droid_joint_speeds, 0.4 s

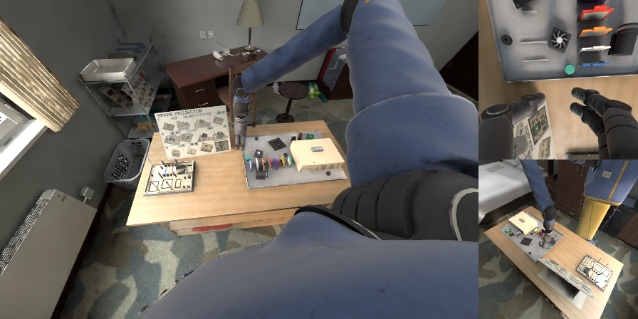R joints 108 41 -139 106 -51 4 -4, 724 -331 929, 1 2 -100, -90 44 0, 46, tips 0 -35 177, 15 33 178, -15 33 178. Torso joints 838. Base. Head -26 53. Camera 125 -39 1646, 54 -26 -80, -43 -90 0

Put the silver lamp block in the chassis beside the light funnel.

[0.00, 0.46, 0.05, -0.10, -0.18, -0.01, -1.57, 0.70, 0.000, 0.000, 0.000, 0.000, 0.000, 0.000, 0.000, 0.000, 0.000, 0.001, 0.000, 0.000, 0.000, 0.00, 0.00]
